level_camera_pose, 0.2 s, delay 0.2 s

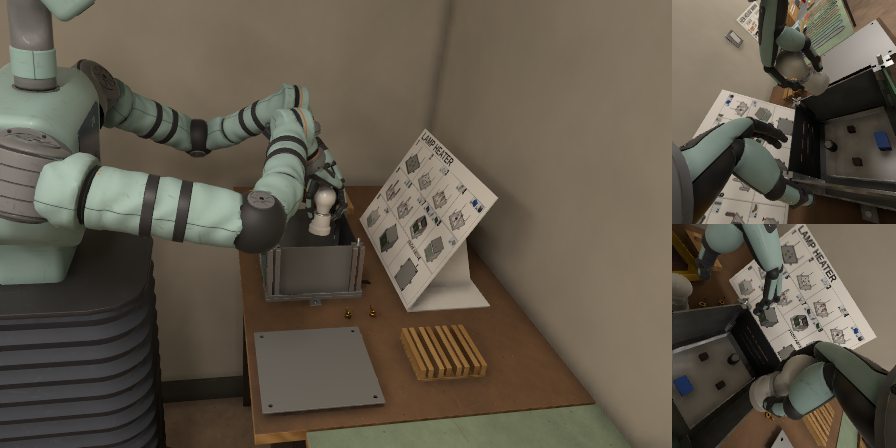R 12 521 1047, -9 99 -10, 91 13 40, 28, tips 13 18 104, 20 58 106, 4 59 105. L 6 526 1190, 5 100 3, -78 1 62, 67, tips 13 1 105, 20 -79 106, 5 -79 106. Base. Camera 708, 4 46 89, 100 -8 0
R503630512491599490591513540028t500500500i500500500m500500500 L501631548505600503422501562067t500500500i500500500m500500500 B500500500

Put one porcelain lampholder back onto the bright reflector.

R501646523487598486593517532014t502521495i498487496m501491497 L494632563501600502407501536068
